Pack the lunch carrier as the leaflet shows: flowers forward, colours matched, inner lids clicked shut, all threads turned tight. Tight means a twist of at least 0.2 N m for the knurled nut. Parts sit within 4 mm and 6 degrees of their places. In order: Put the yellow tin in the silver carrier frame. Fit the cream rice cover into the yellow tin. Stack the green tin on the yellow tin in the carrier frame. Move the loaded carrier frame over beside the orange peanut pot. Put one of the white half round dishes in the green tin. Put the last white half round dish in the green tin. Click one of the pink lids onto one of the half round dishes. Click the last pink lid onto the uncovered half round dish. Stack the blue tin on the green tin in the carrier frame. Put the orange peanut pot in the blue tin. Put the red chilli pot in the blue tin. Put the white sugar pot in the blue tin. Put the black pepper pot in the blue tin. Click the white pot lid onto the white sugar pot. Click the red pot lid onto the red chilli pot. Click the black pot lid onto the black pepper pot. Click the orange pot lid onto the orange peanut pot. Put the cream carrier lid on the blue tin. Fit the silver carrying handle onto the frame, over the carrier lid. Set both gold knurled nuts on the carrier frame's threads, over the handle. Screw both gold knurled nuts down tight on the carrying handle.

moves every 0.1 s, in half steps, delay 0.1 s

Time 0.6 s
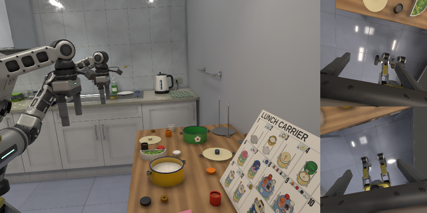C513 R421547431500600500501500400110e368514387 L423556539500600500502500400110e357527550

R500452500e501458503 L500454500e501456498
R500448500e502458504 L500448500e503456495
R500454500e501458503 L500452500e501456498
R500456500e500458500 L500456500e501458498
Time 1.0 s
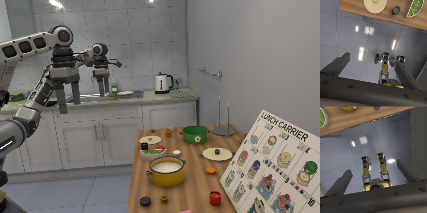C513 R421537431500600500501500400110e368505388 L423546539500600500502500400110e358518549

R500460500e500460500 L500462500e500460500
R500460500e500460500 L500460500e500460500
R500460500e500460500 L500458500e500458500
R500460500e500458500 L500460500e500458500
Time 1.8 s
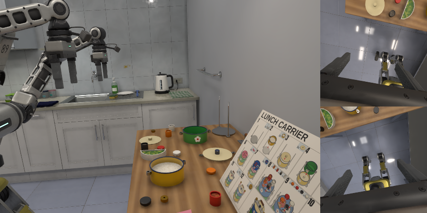C513 R421518431500600500501500400110e368485388 L423527539500600500502500400110e357498549

R500458500e500460500 L500458500e501460498
R500458500e500460500 L500460500e500460500
R500462500e500460500 L500462500e500460500
R500462500e500460500 L500462500e500460500
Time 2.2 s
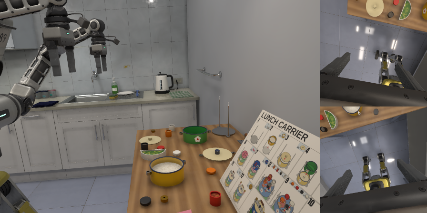C513 R421509431500600500501500400110e368476388 L423517539500600500502500400110e358489549

R500462500e500460500 L500462500e500460500
R500460500e500460500 L500460500e500460500
R500460500e500460500 L500460500e500460500
R500464500e499460497 L500466500e500462504
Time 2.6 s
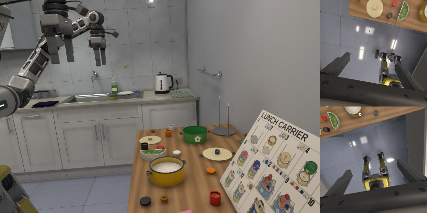C513 R421501431500600500501500400110e368469388 L423510539500600500502500400110e357482549

R500476500e499460495 L500476500e498466508
R500486500e498476496 L500486500e498478503
L500494500e500492500
hold
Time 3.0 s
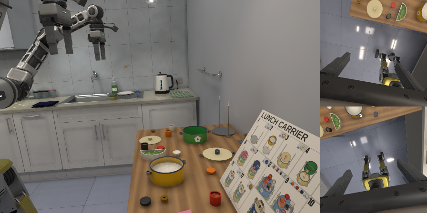C513 R421496431500600500501500400110e368462387 L423504538500600500502500400110e357475550

hold
hold
L494510503
L484526507
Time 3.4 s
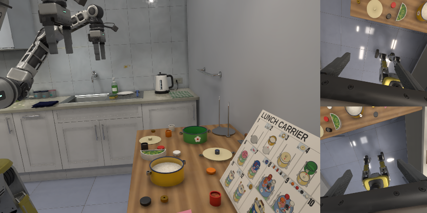C513 R421496431500600500501500400110e368462387 L423505539500600500501500400110e357476551

L469550514
L457572519
L445590523
L438600527
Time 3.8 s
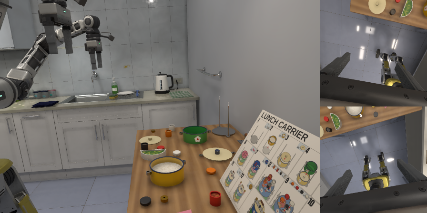C513 R421495431500600500501500400110e368462387 L414520543500600500502500400110e347484562

L435606529500498500500
L438602527
L458570517
L477536507
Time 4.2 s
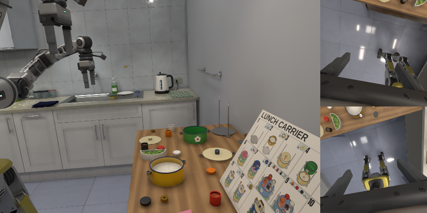C513 R421495431500600500501500400110e368462387 L402539548500600500502500400110e338501572

L485520505e489522507
L488520505e490518506
L487520506e493528508
L487520506
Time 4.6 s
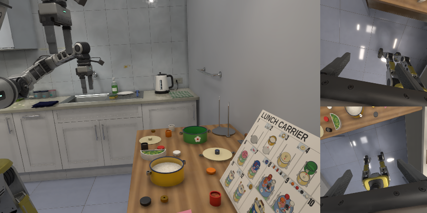C513 R421495431500600500501500400110e368462387 L399545549500600500502500400110e335509575

L487520506
L488520505
L491520499500502500500e492516502
L490522501e466454492
